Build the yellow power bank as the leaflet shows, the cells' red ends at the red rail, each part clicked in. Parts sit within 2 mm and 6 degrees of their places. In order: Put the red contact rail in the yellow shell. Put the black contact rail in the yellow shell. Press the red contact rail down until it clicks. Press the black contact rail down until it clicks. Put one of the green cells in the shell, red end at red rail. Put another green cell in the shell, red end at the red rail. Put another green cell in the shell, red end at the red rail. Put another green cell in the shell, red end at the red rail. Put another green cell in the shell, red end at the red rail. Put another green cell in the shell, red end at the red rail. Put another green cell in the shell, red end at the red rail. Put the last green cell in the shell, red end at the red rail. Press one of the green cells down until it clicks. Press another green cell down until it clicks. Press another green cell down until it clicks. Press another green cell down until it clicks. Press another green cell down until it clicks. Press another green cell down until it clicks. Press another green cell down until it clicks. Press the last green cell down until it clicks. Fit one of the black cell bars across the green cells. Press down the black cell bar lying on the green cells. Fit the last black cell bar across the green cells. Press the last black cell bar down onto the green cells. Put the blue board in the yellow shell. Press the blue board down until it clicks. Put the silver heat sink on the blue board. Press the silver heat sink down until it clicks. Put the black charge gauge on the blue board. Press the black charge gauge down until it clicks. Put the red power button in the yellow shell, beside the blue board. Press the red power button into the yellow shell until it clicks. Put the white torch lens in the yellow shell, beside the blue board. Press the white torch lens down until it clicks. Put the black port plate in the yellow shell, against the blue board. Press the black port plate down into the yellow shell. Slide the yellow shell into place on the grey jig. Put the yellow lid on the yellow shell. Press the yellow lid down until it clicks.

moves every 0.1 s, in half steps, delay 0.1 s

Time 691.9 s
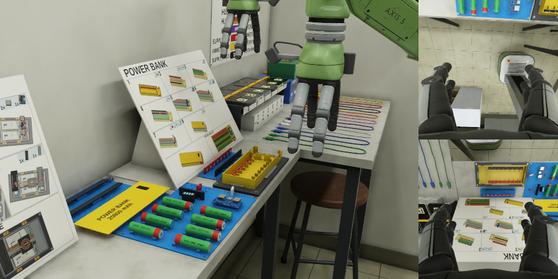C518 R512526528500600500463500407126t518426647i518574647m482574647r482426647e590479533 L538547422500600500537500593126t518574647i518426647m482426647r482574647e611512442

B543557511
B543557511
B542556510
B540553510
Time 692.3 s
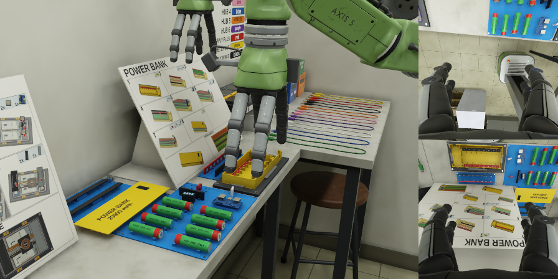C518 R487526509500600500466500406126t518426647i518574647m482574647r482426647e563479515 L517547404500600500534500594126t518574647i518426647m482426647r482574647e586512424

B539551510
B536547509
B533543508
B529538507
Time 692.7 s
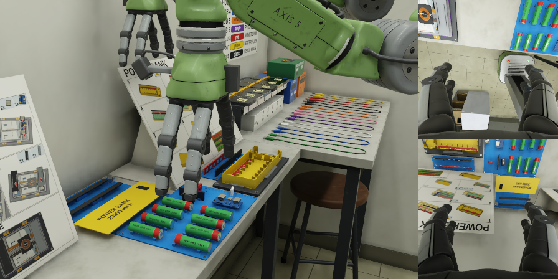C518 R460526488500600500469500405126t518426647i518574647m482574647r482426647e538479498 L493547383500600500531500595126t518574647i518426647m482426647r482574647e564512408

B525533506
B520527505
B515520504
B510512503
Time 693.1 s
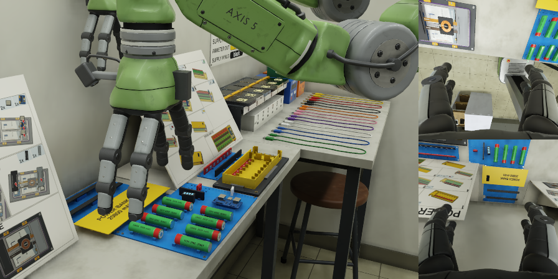C518 R446526475500600500470500404126t518426647i518574647m482574647r482426647e523479486 L480547372501600500530500595126t518574647i518426647m482426647r482574647e550512397

B505506501
hold
hold
hold
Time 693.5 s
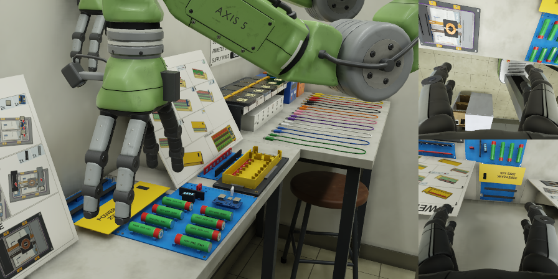C518 R443526474500600500471500404126t518426647i518574647m482574647r482426647e519479483 L478547370500600500529500596126t518574647i518426647m482426647r482574647e547512394

hold
hold
hold
hold
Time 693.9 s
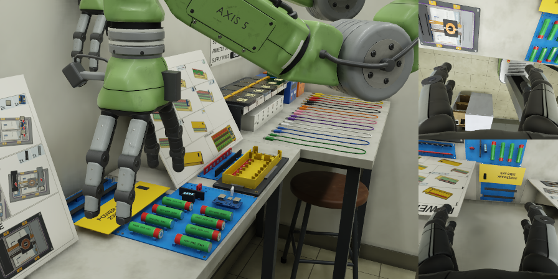C518 R443526473500600500471500404126t518426647i518574647m482574647r482426647e519479483 L478547370500600500529500596126t518574647i518426647m482426647r482574647e547512394

hold
hold
R510504500 L505498511500498500500t500498500i500502500m500502500r500498500
R515514497 L504498517500496500500t500493500i500507500m500507500r500493500
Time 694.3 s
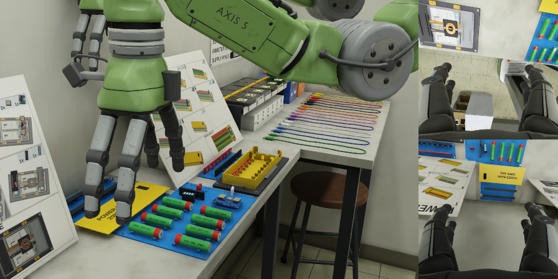C518 R444526474500600500471500404126t518426647i518574647m482574647r482426647e519479483 L479547370500600500529500596126t518574647i518426647m482426647r482574647e547512394

R529532492 L503498515500496500500t500488500i500512500m500512500r500488500
R539542490 Lt500489500i500511500m500511500r500489500
R530530494 Lt500492500i500511500m500511500r500489500
R514510500 Lt500494500i500511500m500511500r500489500
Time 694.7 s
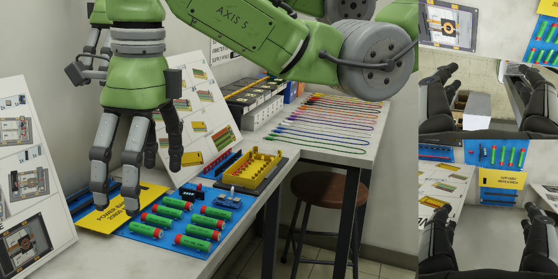C518 R449533472500600500471500404126t518426647i518574647m482574647r482426647e524486483 L479547373501600500527500596106t518561647i518439647m482439647r482561647e547512394

R504500502 L504500502t500495500i500511500m500511500r500489500
Lt500495500i500511500m500511500r500489500
Lt500493500i500511500m500511500r500489500
Lt500492500i500511500m500511500r500489500
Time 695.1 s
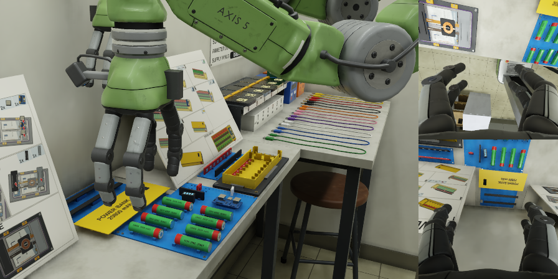C518 R450534472500600500471500404126t518426647i518574647m482574647r482426647e525487483 L479547373501600500527500596085t518554647i518453647m482453647r482547647e547512394

Lt500491500i500511500m500511500r500488500
R507498503 L506496501t500491500i500512500m500512500r500488500
R507498503 L507496503t500491500i500512500m500512500r500488500
Lt500491500i500512500m500512500r500488500
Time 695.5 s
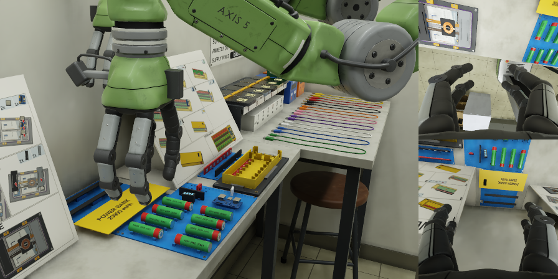C518 R450534472500600500471500404126t518426647i518574647m482574647r482426647e525487483 L479547373500600500527500596063t518544647i518464647m482464647r482535647e548512395

Lt500489500i500513500m500513500r500487500
Lt500488500i500513500m500513500r500487500
Lt500487500i500513500m500513500r500488500
R504498502 L503498501t500487500i500506500m500506500r500494500
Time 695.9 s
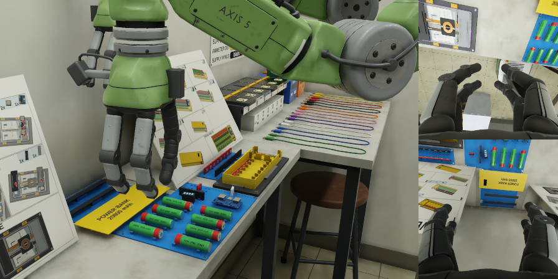C518 R450534472500600500471500404126t518426647i518574647m482574647r482426647e525487483 L479547373501600500527500596031t518528647i518481647m482481647r482518647e548512395

R504500509 Lt500487499i500505499m500505499r500495499
R503504532 Lt500496498i500508497m500508497r500492497
R504512563 Lt500487494i500522490m500522490r500478490
R509520594 Lt500496501i500499501m500499501r500501501
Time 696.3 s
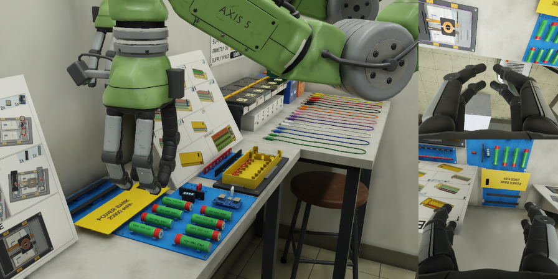C518 R450534476500600500471500404126t518426647i518574647m482574647r482426647e525488484 L479547373500600500527500596009t518516645i518491645m482491645r482509645e548512395

R515528623 Lt500494499i500507498m500508497r500492497
R526532650e520534564 Lt500504502i500491504m500494502r500506502
R542538670 Lt500502501
R561542687
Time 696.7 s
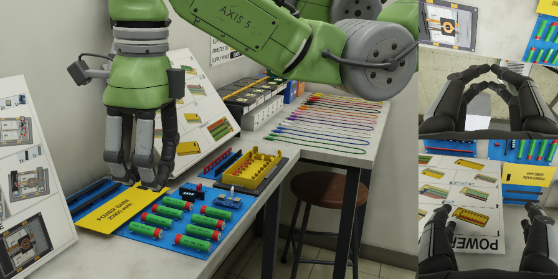C518 R455539503500600500469500405126t518426647i518574647m482574647r482430648e529493495 L480547373500600500527499596003t518512645i518493645m482492645r482508645e548512395

R575564708r500491497
R592574718r500483495
R609580714r500476494 Li500499500
R628582701r500468492
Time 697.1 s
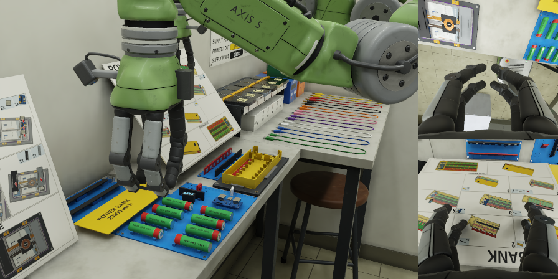C518 R475544540499600504466503406126t518426647i518574647m482574647r482449651e541499510 L482546371500600501527499596008t518512646i518489647m482488646r482512646e548512394

R646576674r500463489
R658560641r500470488
R667532606
R672516571r500507503
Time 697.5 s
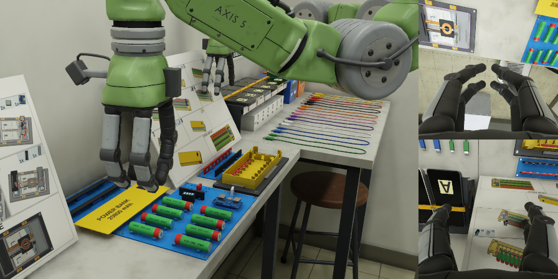C518 R506558576500600500469500405126t518426647i518574647m482574647r482411640e558507519 L478547375501600500527500596008t518512646i518488647m482488646r482512646e547512395

R663510546r500515507
R504494492500500500500r500514506 B500500500
hold
hold
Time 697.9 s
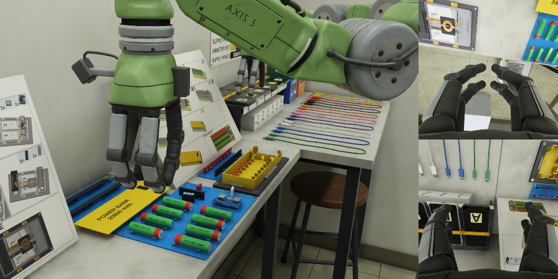C518 R526559582498600500470499405126t518426647i518574647m482574647r482423645e569509519 L481546373500600500527500596008t518512646i518488647m482488646r482512646e548512395

hold
hold
R508496497501500502500
hold
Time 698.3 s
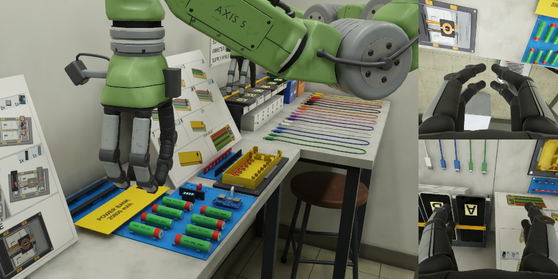C518 R519560581500600499470499405126t518426647i518574647m482574647r482425646e566508520 L478547374501600500527500596008t518512646i518488647m482488646r482512646e547512395

hold
hold
R497500499
hold
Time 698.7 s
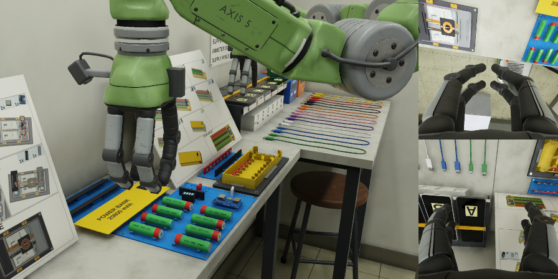C518 R520559581499600500470500405126t518426647i518574647m482574647r482425646e566508520 L479547373500600500527500596008t518512646i518488647m482488646r482512646e547512395

R502498499
hold
hold
L502500496
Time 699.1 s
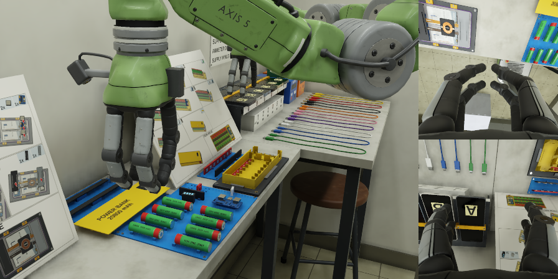C518 R520559581499600500470500405126t518426647i518574647m482574647r482425646e566508520 L479547373500600500527500596008t518512646i518488647m482488646r482512646e548512395

hold
hold
hold
hold
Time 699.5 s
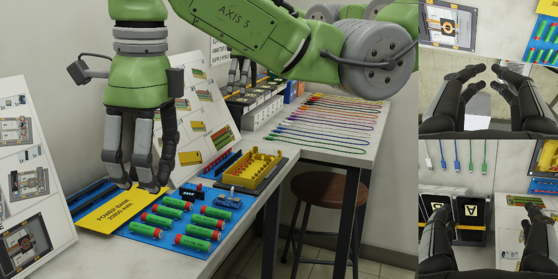C518 R520559581499600500470500405126t518426647i518574647m482574647r482425646e566508520 L479547373501600500527500596008t518512646i518488647m482488646r482512646e547512395

hold
hold
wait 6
R510500500 L500502507500508500500
R521502502 L495504521500518500500
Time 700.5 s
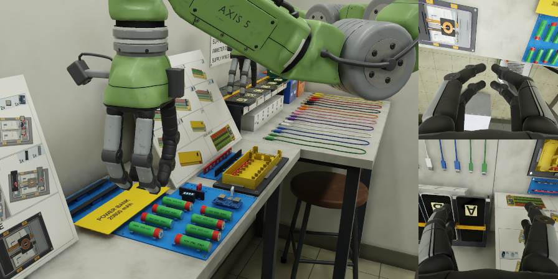C518 R520559581499600500470500405126t518426647i518574647m482574647r482425646e566508520 L479547373500600500528500596008t518512646i518488647m482488646r482512646e547512395

R543504507 L487506548500542500500
R568506511 L481510574500564500500
R586508516e534512486 L476514599501584502500
R596510516501500497500e535512488 L475516612501598502500
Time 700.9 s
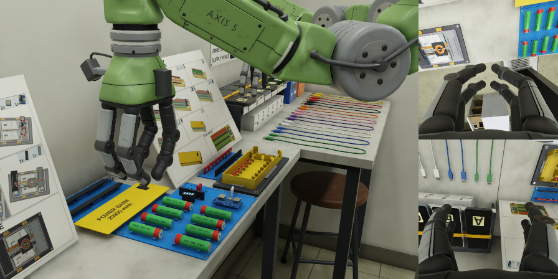C518 R529560582499600500470500405126t518426647i518574647m482574647r482425646e571509518 L476548383501600500554500584008t518512646i518488647m482488646r482512646e547512396

R592510517 L480518618501606502500
R578508514 L488520620503610501500
R554506509 L501522618503610501500
R531502503 L516520615503612501500
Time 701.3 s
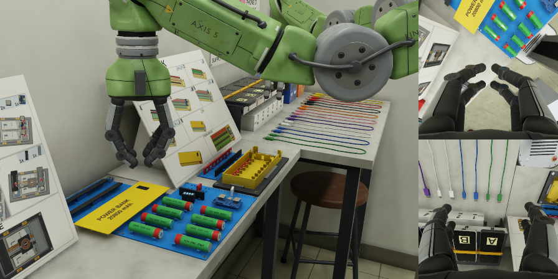C518 R549562586499600500470500405126t518426647i518574647m482574647r482425646e577511516 L472553411501600499599500513008t518512646i518488647m482488646r482512646e544513400

R513500501 L530522610503612501500
L539522606503612501500
L548522605503612501500
L553524605502612499500
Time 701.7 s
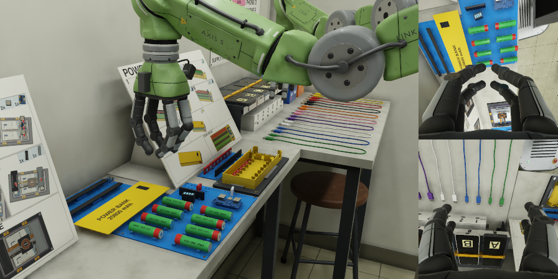C518 R551563587500600500470500405126t518426647i518574647m482574647r482425646e578511515 L478558435500600499577500436008t518512646i518488647m482488646r482512646e546514403

Re500498500 L551526603502612499500e501512519
L547526604503614501500
L544526606503612501500
L540526608503612501500
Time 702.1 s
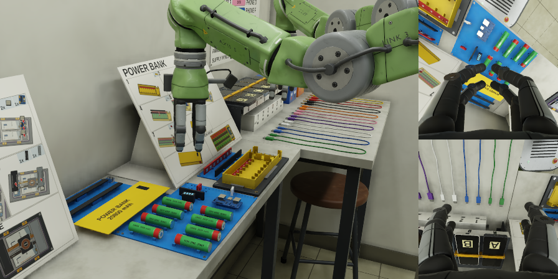C518 R551563587500600500470500405126t518426647i518574647m482574647r482425646e578511515 L489564458499600499504499400008t518512646i518488647m482488646r482512646e546516408

L536530609503614501500
L532532609502614503500
L527534613502612503500e483492560
L522536613502612503500e482488569
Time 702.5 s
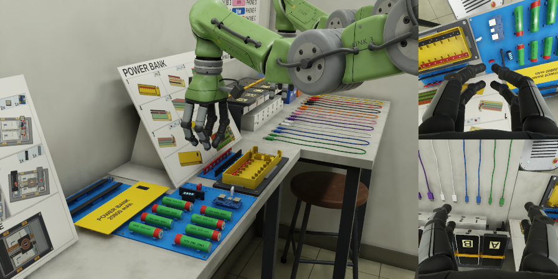C518 R551563587500600500470500405126t518426647i518574647m482574647r482425646e578511515 L496571481498600499429498430008t518512646i518488647m482488646r482512646e543516418

Re500498500 L519536613502612506500e482488573
L518536611502610506500
R502498496 L516532601502598506500
L512528584502584506500
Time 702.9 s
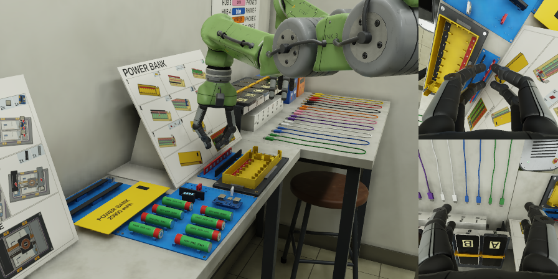C518 R551563587500600500470500405126t518426647i518574647m482574647r482425646e578511515 L500579506496600500400496503008t518512646i518488647m482488646r482512646e538513435

L509518555502558503500
L506506530502532503500
L502500511
hold
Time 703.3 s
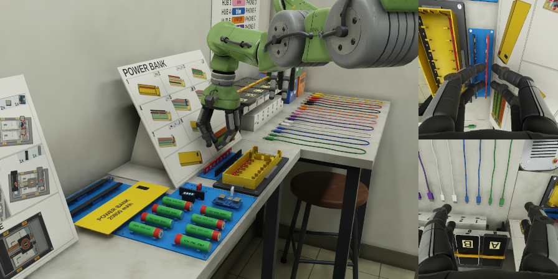C518 R551563587500600500470500405126t518426647i518574647m482574647r482425646e578511515 L502582517493600502408493539008t518512646i518488647m482488646r482512646e537511445

L498500497502500499500
hold
hold
hold
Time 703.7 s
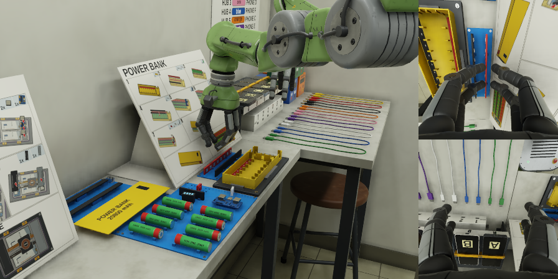C518 R551563587500600500470500405126t518426647i518574647m482574647r482425646e578511515 L501582517494600503408493540008t518512646i518488647m482488646r482512646e537511445

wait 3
L501498497
R499498496
R498498494 L501498497
hold
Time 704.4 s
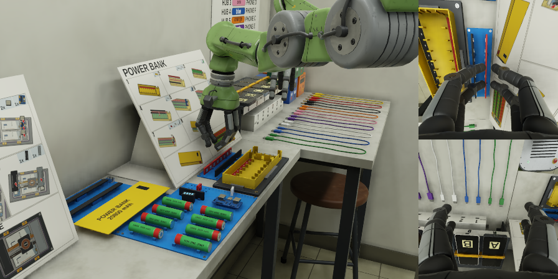C518 R551563587500600500470500405126t518426647i518574647m482574647r482425646e578511515 L501582517494600503408493539008t518512646i518488647m482488646r482512646e537511445

hold
L501498497
L501500497
L501508497
L502520496
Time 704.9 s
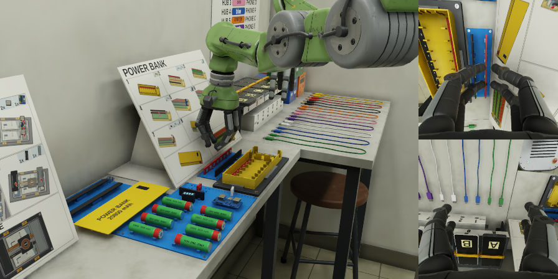C518 R551563586500600500470500405126t518426647i518574647m482574647r482425646e578511515 L501582517494600503408493539008t518512646i518488647m482488646r482512646e537511445

L502534496
L502540496
L502538496501500502500
L502528496
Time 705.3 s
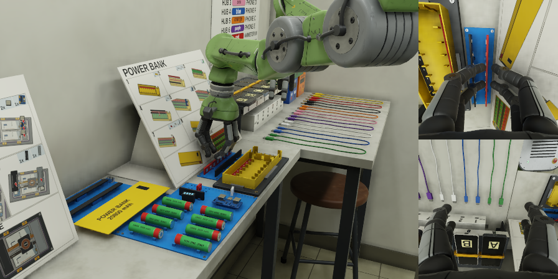C518 R551563586500600500470500405126t518426647i518574647m482574647r482425646e578511515 L501590517494600502408493539008t518512646i518488647m482488646r482512646e536513446

L502518496
L502508499
hold
L499502498r500502501
